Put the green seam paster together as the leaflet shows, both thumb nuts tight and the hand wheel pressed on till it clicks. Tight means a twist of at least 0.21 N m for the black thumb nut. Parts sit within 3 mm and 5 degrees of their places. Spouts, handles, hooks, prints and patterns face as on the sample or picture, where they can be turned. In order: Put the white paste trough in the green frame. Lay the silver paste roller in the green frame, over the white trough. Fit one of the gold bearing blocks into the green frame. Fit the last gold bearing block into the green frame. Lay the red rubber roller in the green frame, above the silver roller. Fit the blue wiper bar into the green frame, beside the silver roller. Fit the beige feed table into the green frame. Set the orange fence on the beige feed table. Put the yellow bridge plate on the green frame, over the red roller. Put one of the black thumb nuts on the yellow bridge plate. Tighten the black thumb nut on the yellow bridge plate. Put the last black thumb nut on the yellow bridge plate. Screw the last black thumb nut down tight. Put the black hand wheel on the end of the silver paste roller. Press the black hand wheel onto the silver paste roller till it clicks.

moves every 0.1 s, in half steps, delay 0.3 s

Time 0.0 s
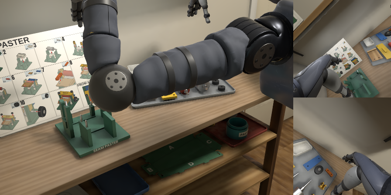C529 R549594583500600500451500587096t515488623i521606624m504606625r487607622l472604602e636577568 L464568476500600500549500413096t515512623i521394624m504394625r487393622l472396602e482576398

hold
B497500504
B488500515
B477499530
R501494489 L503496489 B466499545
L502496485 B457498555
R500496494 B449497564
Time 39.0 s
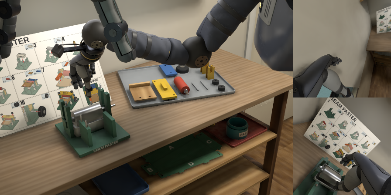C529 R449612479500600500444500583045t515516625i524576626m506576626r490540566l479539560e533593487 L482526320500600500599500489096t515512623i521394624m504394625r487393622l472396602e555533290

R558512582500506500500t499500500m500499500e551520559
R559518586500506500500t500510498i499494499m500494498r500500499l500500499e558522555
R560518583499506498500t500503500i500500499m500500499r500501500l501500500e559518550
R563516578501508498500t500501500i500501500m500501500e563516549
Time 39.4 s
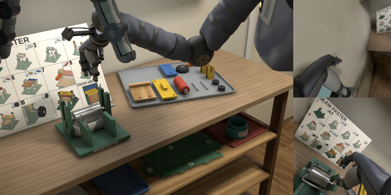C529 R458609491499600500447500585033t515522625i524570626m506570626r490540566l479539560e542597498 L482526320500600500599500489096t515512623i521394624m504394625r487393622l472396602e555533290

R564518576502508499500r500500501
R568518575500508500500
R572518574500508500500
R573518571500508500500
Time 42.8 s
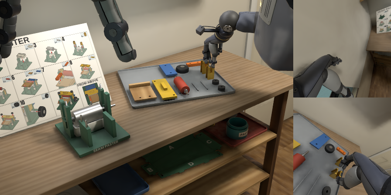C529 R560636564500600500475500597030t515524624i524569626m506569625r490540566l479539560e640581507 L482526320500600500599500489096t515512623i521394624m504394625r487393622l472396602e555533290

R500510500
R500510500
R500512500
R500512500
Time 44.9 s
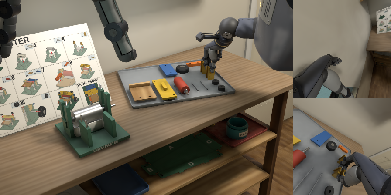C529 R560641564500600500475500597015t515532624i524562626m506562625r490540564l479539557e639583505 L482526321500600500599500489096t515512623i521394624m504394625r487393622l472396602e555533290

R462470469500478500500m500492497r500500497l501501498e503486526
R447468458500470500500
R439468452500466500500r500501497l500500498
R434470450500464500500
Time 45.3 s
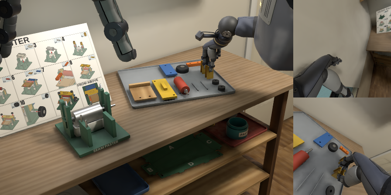C529 R555637560500600500466500594015t515532624i523562626m506562625r490540560l479540554e639581508 L482526321500600500599500489096t515512623i521394624m504394625r487393622l472396602e555533290

R434472448498462501500l500501498
R434470448498462501500
R434470448501464502500r499501499l500501499e469494552
R434470450501464502500e463494554
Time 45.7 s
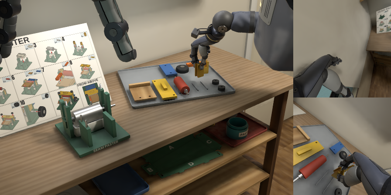C529 R543632551500600500445500584015t515532624i523561626m506562625r491541558l479540552e636580516 L482526320500600500599500489096t515512623i521394624m504394625r487393622l472396602e555533290

R436472449498462501500
R436472447498462501500r500502499
R434470448500464500500
R434470450500464500500
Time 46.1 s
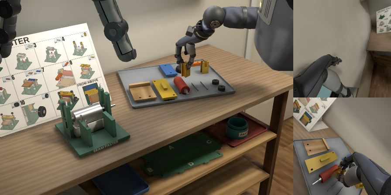C529 R529626539500600501424500565015t515532624i523561626m506562625r490541557l479541551e627579527 L482526321500600500599500489096t515512623i521394624m504394625r487393622l472396602e555533290

R434470450498462501500
R434470448498462501500
R434470448498464501500
R436472449500464500500
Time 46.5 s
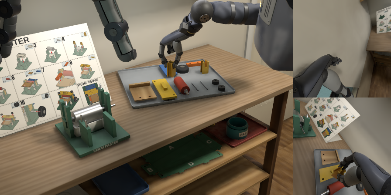C529 R514619528500600500409500542015t515532624i523561626m506562625r490543556l479541551e613579538 L482526321500600500599500489096t515512623i521394624m504394625r487393622l472396602e555533290

R436472449501464502500
R434470448499462502500
R434470448498462501500
R434470448498464501500
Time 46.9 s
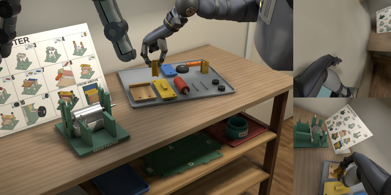C529 R498613515500600501401500511015t515532624i523561626m506562625r490543556l479541551e595579545 L482526321500600500599500489096t515512623i521394624m504394625r487393622l472396602e555533290

R434470448498464501500
R434470448498462501500
R434470448499462502500
R436470449499464502500
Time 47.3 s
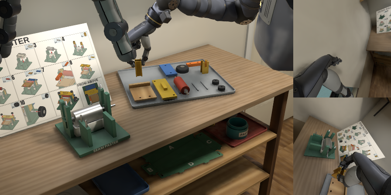C529 R486607505500600500401500487015t515532624i523561626m506562625r490543556l479541551e575580545 L482526321500600500599500489096t515512623i521394624m504394625r487393622l472396602e555533290

R439478450500466500500
R442490456500468500500
R455514465498474501500
R470536475499482502500
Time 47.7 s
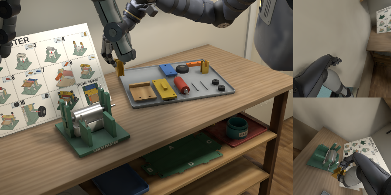C529 R472601494500600500409500460015t515532624i523561626m506562625r490543556l479541551e556580539 L482526321500600500599500489096t515512623i521394624m504394625r487393622l472396602e555533290

R486542487
R495534497500498500500
R500520500500500500500
hold
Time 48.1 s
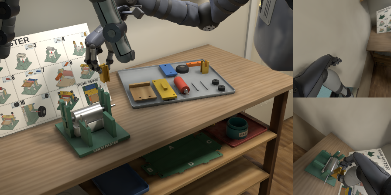C529 R463606486500600500417500444015t515532624i523561626m506562625r490543556l479541551e550582534 L482526320500600500599500489096t515512623i521394624m504394625r487393622l472396602e555533290

hold
hold
hold
hold
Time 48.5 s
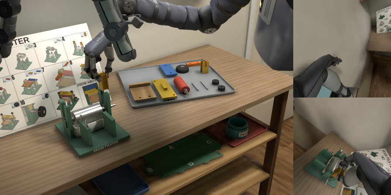C529 R462610486500600500417500444015t515532624i523561626m506562625r490543556l479541551e550583534 L482526320500600500599500489096t515512623i521394624m504394625r487393622l472396602e555533290

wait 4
R498502501499498502500
R498506501
R500506500
R500506500
R500506500
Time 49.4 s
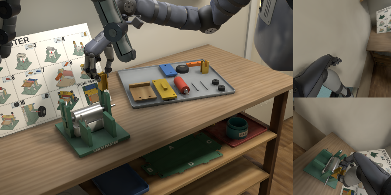C529 R462610486499600499418499443015t515532624i523561626m506562625r490543556l479541551e551583534 L482526320500600500599500489096t515512623i521394624m504394625r487393622l472396602e555533290

R500506500
R500506500
R502508499
R502510499
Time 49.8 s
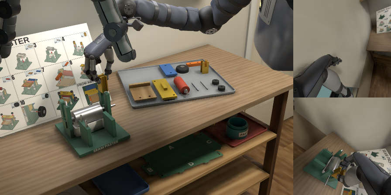C529 R462612486499600499418499443015t515532624i523561626m506562625r490543556l479541551e551583534 L482526320500600500599500489096t515512623i521394624m504394625r487393622l472396602e555533290

R500510500
R500510500
R500510500
R500510500
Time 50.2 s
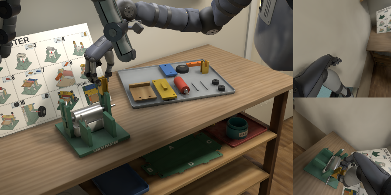C529 R462614486499600499418499443015t515532624i523561626m506562625r490543556l479541551e552584533 L482526320500600500599500489096t515512623i521394624m504394625r487393622l472396602e555533290

R500510500t501516495i499490497l500501500
R502510499
R502510499
R500510500
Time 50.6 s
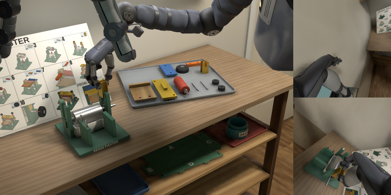C529 R462617486499600499418499443015t515532624i524561626m506562625r490543556l478542551e552585533 L482526320500600500599500489096t515512623i521394624m504394625r487393622l472396602e555533290

R500510500
R500510500
R500510500
R500510500
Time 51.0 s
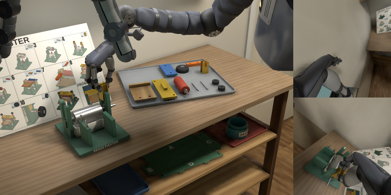C529 R462619486499600499418499443015t514532624i524561626m506562625r490543556l478542551e553585532 L482526320500600500599500489096t515512623i521394624m504394625r487393622l472396602e555533290

R500510500
R500510500
R500510500
R502510501
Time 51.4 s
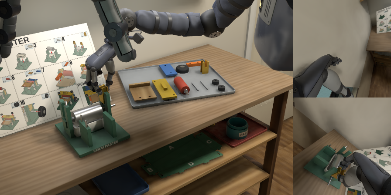C529 R462622486499600499418499443015t514532624i524561626m506562625r490543556l478542551e553586532 L482526320500600500599500489096t515512623i521394624m504394625r487393622l472396602e555533290

R502510501
R500508500
R500506500
hold
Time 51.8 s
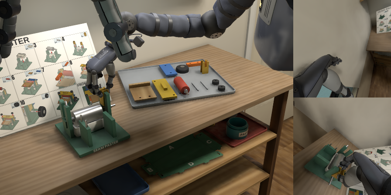C529 R462624486499600499418499443015t514532624i524561626m506562625r490543556l478542551e554587532 L482526320500600500599500489096t515512623i521394624m504394625r487393622l472396602e555533290

hold
R500500500
hold
hold
Rt501509497i499495498m500496498
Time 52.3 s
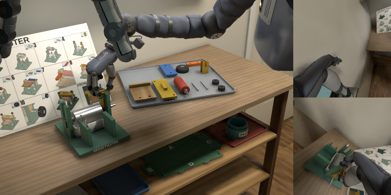C529 R462625486499600499418499443015t514532624i524561626m506562625r490543556l478542551e554587531 L482526320500600500599500489096t515512623i521394624m504394625r487393622l472396602e555533290

Rt500501500i500499500m500499500
Rt500499500i500501500m500501500
Rt500498500i500503500m500503500
Rt500497500i500504500m500504500
Rt500494500i500508500m500506500r500499502l500499501
Rt501494500i500506500r500498504l500498503
Rt501497500r500497505l501498506
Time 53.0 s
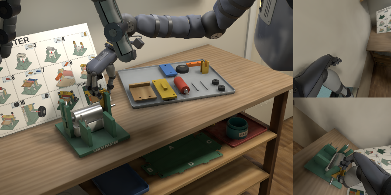C529 R462625486499600499418499443022t514528624i524565626m506565625r490543556l478542551e554587531 L482526320500600500599500489096t515512623i521394624m504394625r487393622l472396602e555533290

Rr500499506l500499504
hold
R500490500r500501503l500500502
R500468500r500500502
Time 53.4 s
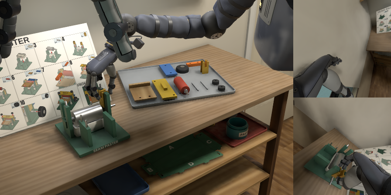C529 R462625486499600499418499443031t515524624i524570626m506569625r490541562l478540556e554587531 L482526320500600500599500489096t515512623i521394624m504394625r487393622l472396602e555533290

R501456502r500500502
R501460502l501500501
R502474499r500499501
Rl500500501
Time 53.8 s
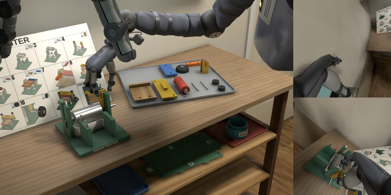C529 R462619486499600499418499443031t515524624i524570626m506569625r490541565l478540558e553585532 L482526320500600500599500489096t515512623i521394624m504394625r487393622l472396602e555533290

R500498500l500499501
hold
hold
hold
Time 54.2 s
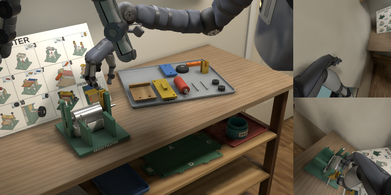C529 R462616486499600499418499443031t515524624i524570626m506569625r490540566l478539559e552585533 L482526320500600500599500489096t515512623i521394624m504394625r487393622l472396602e555533290

R504476505500502500500t500497500i500503500m500503500
R511454511500506500500m500504500
R526458526500516500500m500503500
R542476540499524498500
R555496551500530500500e566500530
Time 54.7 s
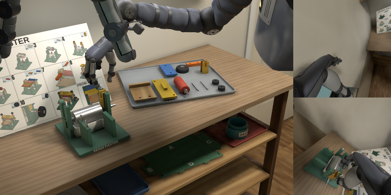C529 R464610488499600499416499446036t515522624i524572626m507572625r490540566l479539559e552583535 L482526320500600500599500489096t515512623i521394624m504394625r487393622l472396602e555533290

R561510558500534500500
R562516560500536500500
R562516560500536500500
R562518560499536498500
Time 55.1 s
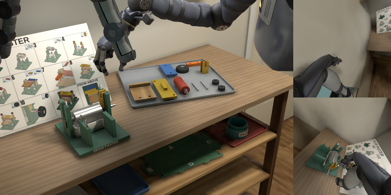C529 R476609500499600499405498468037t515521624i524573626m507573625r490540566l479539559e566582541 L482526321500600500599500489096t515512623i521394624m504394625r487393622l472396602e555533290

R562518560499536498500
R561516558502536499500
R561516558502536499500e579488499
R562518560499536498500e576492492
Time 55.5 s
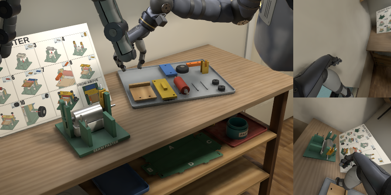C529 R488613511499600499400499492037t515521624i524573626m507573625r490540566l479539559e585579547 L482526320500600500599500489096t515512623i521394624m504394625r487393622l472396602e555533290

R562518560499536498500 L500500500
R562518560501536498500
R562518560501536498500
R562518560502536499500
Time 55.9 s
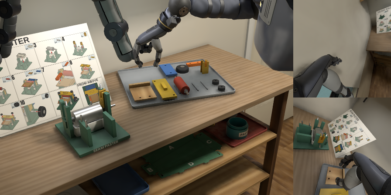C529 R501616524499600499402499519037t515521624i524573626m507573625r490540566l479539559e602576546 L482526320500600500599500489096t515512623i521394624m504394625r487393622l472396602e555533290

R562518560502536499500
R561518558499536498500
R559518558499536498500
R560518560502536499500
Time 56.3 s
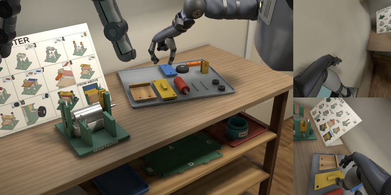C529 R515620538499600500411499545037t515521624i524573626m507573625r490540566l479539559e617576539 L482526321500600500599500489096t515512623i521394624m504394625r487393622l472396602e555533290

R562518560502536499500
R562516560499536498500
R562516560499536498500
R561518558500536500500
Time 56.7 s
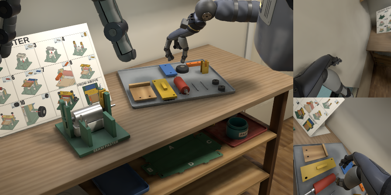C529 R528624551499600500426499567037t515521624i524573626m507573625r490540566l479539559e628578529 L482526321500600500599500489096t515512623i521394624m504394625r487393622l472396602e555533290

R561518558502536499500e521502469
R560516560502536499500
R559516558499534498500
R556516553499532498500
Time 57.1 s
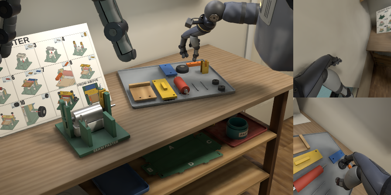C529 R542627564499600500447500585037t515521624i524573626m507573625r490540566l479539559e633579522 L482526321500600500599500489096t515512623i521394624m504394625r487393622l472396602e555533290

R548512547502528499500
R534508534502520499500
R520508521500512500500
R511516509500506500500
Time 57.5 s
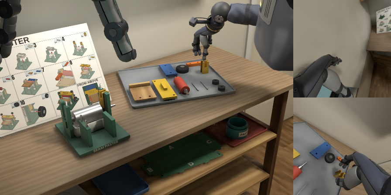C529 R555631577500600500471500596037t515521624i524573626m507573625r490540566l479539559e635580517 L482526321500600500599500489096t515512623i521394624m504394625r487393622l472396602e555533290

R502520501
R500514500
hold
hold
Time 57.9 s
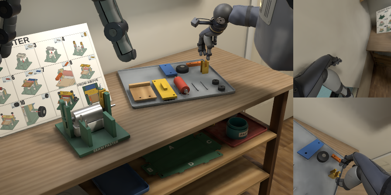C529 R557634578500600500475500597037t515521624i524573626m507573625r490540566l479539559e634581516 L482526321500600500599500489096t515512623i521394624m504394625r487393622l472396602e555533290

hold
R498502501
R498506501
R500508500
R502510499
R500510500
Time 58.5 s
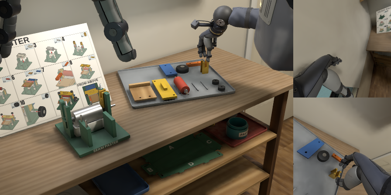C529 R556635578500600500475500597037t515521624i524573626m507573625r490540566l479539559e634582516 L482526320500600500599500489096t515512623i521394624m504394625r487393622l472396602e555533290

R500510500
R500512500
R500512500
R500512500
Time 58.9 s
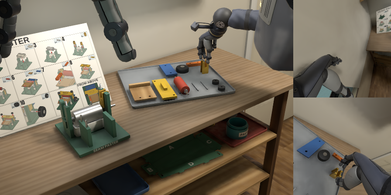C529 R556637578500600500475500597037t515521624i524573626m507573625r490540566l479539559e634583515 L482526321500600500599500489096t515512623i521394624m504394625r487393622l472396602e555533290

R500512500
R500510500e501498504
R500510500
hold
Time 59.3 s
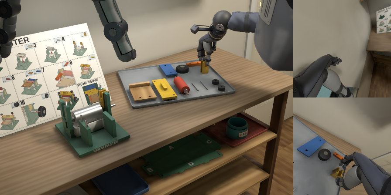C529 R556640578500600500475500597037t515521624i524573626m507573625r490540566l479539559e633584514 L482526321500600500599500489096t515512623i521394624m504394625r487393622l472396602e555533290

hold
R500500500
hold
Rt500504500i500495500m500497500
